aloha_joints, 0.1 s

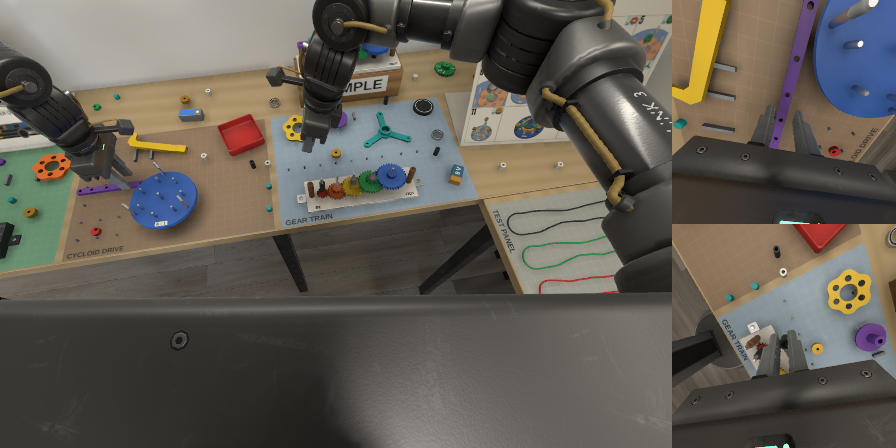R joints 85 1 -93 76 -71 -1 77, 542 56 116, 2 26 -97, 100 -5 1, 12. L joints 92 54 -123 83 -59 5 40, 511 491 34, 0 0 -100, -99 -16 0, 27. Torso joints 779. Base. Camera 111 0 632, 42 -1 -91, -1 -100 0
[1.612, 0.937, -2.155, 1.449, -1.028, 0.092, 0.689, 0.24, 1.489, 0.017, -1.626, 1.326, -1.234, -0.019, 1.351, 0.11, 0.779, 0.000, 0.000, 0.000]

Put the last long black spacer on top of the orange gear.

[1.619, 0.938, -2.154, 1.453, -1.033, 0.093, 0.691, 0.24, 1.543, 0.135, -1.661, 1.572, -1.226, 0.028, 1.352, 0.00, 0.776, 0.000, 0.000, 0.000]
